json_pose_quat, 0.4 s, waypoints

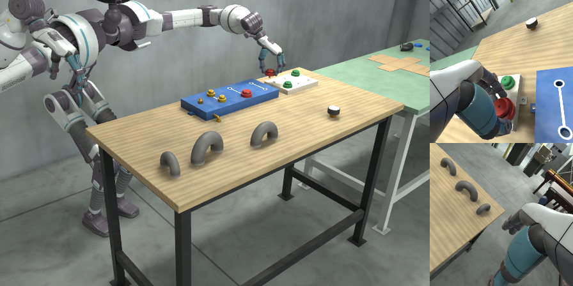R 461 -518 1129, 0 0 -100, 100 0 0, 119, tips 21 -14 152, 30 130 154, 6 130 155. L 727 480 936, 0 0 -100, -97 -26 0, 44, tips 21 -26 153, 34 -90 155, 9 -90 154. Base. Camera 1589 -1395 1640, -47 74 -48, 84 54 2
{"right": {"position": [0.461, -0.518, 1.129], "rotation": [0.000, 0.707, 0.707, 0.000], "gripper": 0.119, "thumb": [0.021, -0.014, 0.152], "index": [0.030, 0.130, 0.154], "middle": [0.006, 0.130, 0.155]}, "left": {"position": [0.727, 0.480, 0.936], "rotation": [0.001, 0.793, -0.609, -0.002], "gripper": 0.044, "thumb": [0.021, -0.026, 0.153], "index": [0.034, -0.090, 0.155], "middle": [0.009, -0.090, 0.154]}, "base": [0.000, 0.000, 0.000]}

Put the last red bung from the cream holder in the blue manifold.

{"right": {"position": [0.461, -0.519, 1.129]}, "left": {"position": [0.658, 0.330, 0.948], "rotation": [0.002, 0.793, -0.610, -0.003], "gripper": 0.030, "thumb": [0.024, -0.044, 0.149], "index": [0.033, -0.080, 0.153], "middle": [0.009, -0.082, 0.152]}}
